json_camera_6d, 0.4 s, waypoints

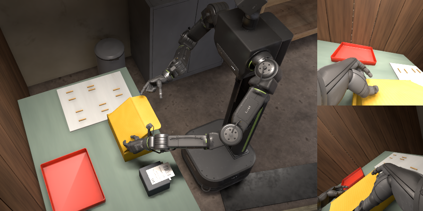R -37 -51 1668, -24 93 -27, -96 -19 20, 61, tips 12 -11 103, 13 89 104, 6 37 62, -8 34 56, -18 33 50. L -141 160 1604, -41 -23 88, 82 -52 24, 15, tips 12 -20 104, 13 -58 105, 6 -37 62, -9 -34 55, -18 -33 50. Base. Camera 1547, 3 -58 -82
{"right": {"position": [-0.037, -0.051, 1.668], "rotation": [-0.136, -0.307, -0.942, -0.962, -0.185, 0.199], "gripper": 0.061, "thumb": [0.012, -0.011, 0.103], "index": [0.013, 0.089, 0.104], "middle": [0.006, 0.037, 0.062], "ring": [-0.008, 0.034, 0.056], "little": [-0.018, 0.033, 0.050]}, "left": {"position": [-0.141, 0.160, 1.604], "rotation": [-0.405, -0.821, -0.402, 0.817, -0.522, 0.245], "gripper": 0.015, "thumb": [0.012, -0.020, 0.104], "index": [0.013, -0.058, 0.105], "middle": [0.006, -0.037, 0.062], "ring": [-0.009, -0.034, 0.055], "little": [-0.018, -0.033, 0.050]}, "base": [0.000, 0.000, 0.000]}

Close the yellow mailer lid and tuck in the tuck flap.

{"right": {"position": [0.013, 0.036, 1.615], "rotation": [-0.082, -0.314, -0.946, -0.997, 0.032, 0.075], "gripper": 0.061, "thumb": [0.012, -0.010, 0.104], "index": [0.013, 0.089, 0.104], "middle": [0.006, 0.037, 0.062], "ring": [-0.008, 0.034, 0.056], "little": [-0.018, 0.033, 0.050]}, "left": {"position": [-0.141, 0.160, 1.604], "rotation": [-0.403, -0.823, -0.401, 0.818, -0.521, 0.246], "gripper": 0.017, "thumb": [0.009, -0.019, 0.105], "index": [0.013, -0.058, 0.105], "middle": [0.005, -0.037, 0.062], "ring": [-0.009, -0.034, 0.056], "little": [-0.018, -0.033, 0.049]}, "base": [-0.001, 0.000, 0.000]}
